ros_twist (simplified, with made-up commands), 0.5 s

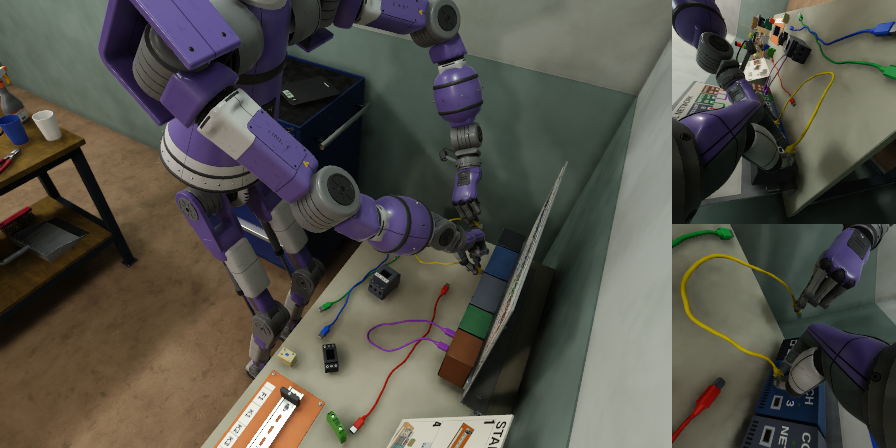R 527 165 734, 57 2 -82, 1 100 3, 0, tips 16 36 124, 17 57 125, 7 45 63, -11 43 56. L 472 290 761, 57 -3 -82, 1 100 -2, 1, tips 15 -35 124, 16 -58 125, 7 -45 63, -10 -43 55. Base. Camera 562 -591 1526, -36 62 -70, 85 52 2

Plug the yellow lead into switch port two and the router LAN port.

right_twist: {linear: {x: 0.016, y: -0.005, z: 0.002}, angular: {x: 0.00, y: 0.00, z: 0.00}}
right_gripper: {position: 0.000}
right_thumb: {thumb_x: 0.000, thumb_y: 0.000, thumb_z: 0.000}
right_index: {index_x: 0.000, index_y: 0.000, index_z: 0.000}
right_middle: {middle_x: 0.000, middle_y: 0.000, middle_z: 0.000}
right_ring: {ring_x: 0.000, ring_y: 0.000, ring_z: 0.000}
left_twist: {linear: {x: 0.000, y: 0.000, z: 0.000}, angular: {x: 0.00, y: 0.00, z: 0.00}}
left_gripper: {position: 0.001}
left_thumb: {thumb_x: 0.000, thumb_y: 0.000, thumb_z: 0.000}
left_index: {index_x: 0.000, index_y: 0.000, index_z: 0.000}
left_middle: {middle_x: 0.000, middle_y: 0.000, middle_z: 0.000}
left_ring: {ring_x: 0.000, ring_y: 0.000, ring_z: 0.000}
cmd_vel: {linear: {x: 0.000, y: 0.000}, angular: {z: 0.000}}
